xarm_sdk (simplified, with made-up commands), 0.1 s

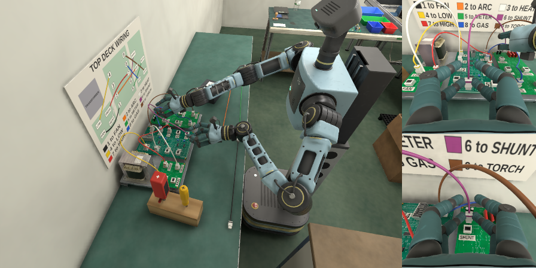R 721 68 121, 90 2 -44, 5 -100 5, 18, tips 19 -17 131, 19 17 131, -19 12 130, -19 -12 130. L 527 219 134, 97 1 -26, 1 -100 1, 21, tips 19 17 131, 19 -20 131, -19 -13 130, -19 11 130. Base. Camera 371 840 822, 13 -67 -73, -98 -18 0
right.set_servo_cartesian([720.6, 68.2, 120.7, 173.5, -64.0, 8.6])
right.set_gripper_position(136)
right.move_thumb(18.7, -16.9, 130.8)
right.move_index(18.6, 17.1, 131.4)
right.move_middle(-18.6, 11.9, 129.7)
right.move_ring(-18.6, -12.2, 129.8)
left.set_servo_cartesian([526.7, 219.4, 134.1, 176.9, -74.9, 3.6])
left.set_gripper_position(158)
left.move_thumb(18.7, 16.9, 131.0)
left.move_index(18.6, -20.1, 130.9)
left.move_middle(-18.6, -12.9, 130.2)
left.move_ring(-18.6, 11.1, 129.9)
base.move(0.0, 0.0, 0.0)

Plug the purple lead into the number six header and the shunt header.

right.set_servo_cartesian([716.2, 69.4, 106.2, 174.5, -63.9, 7.2])
right.set_gripper_position(135)
right.move_thumb(18.5, -17.4, 131.0)
right.move_middle(-18.6, -27.8, 99.0)
right.move_ring(-18.6, 27.8, 99.0)
left.set_servo_cartesian([526.8, 219.5, 134.1, 176.8, -74.9, 3.6])
left.move_thumb(18.7, 16.3, 131.0)
left.move_middle(-18.6, 28.1, 98.8)
left.move_ring(-18.6, -29.4, 98.2)
base.move(-0.1, 0.0, 0.0)
